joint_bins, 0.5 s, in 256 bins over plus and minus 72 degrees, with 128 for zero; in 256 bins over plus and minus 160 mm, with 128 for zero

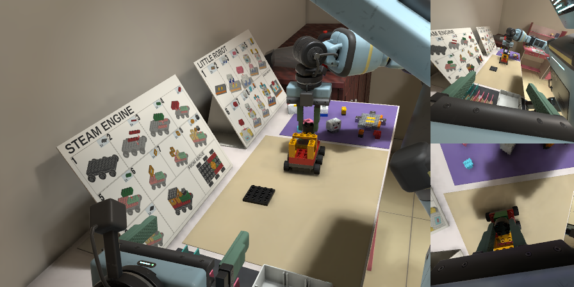R joints 114 64 -73 106 -92 99 -58, 500 -360 91, 0 0 -100, -99 -17 0, 30. L joints 41 65 21 116 138 -75 132, 415 306 266, 18 -96 -23, -98 -19 0, 110. Torso joints 299. Base. Camera 182 586 577, 49 -73 -47, -85 -51 -10

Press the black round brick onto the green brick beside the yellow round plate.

126 128 127 128 127 126 128 3 128 128 127 128 128 128 128 255 128 128 128 128
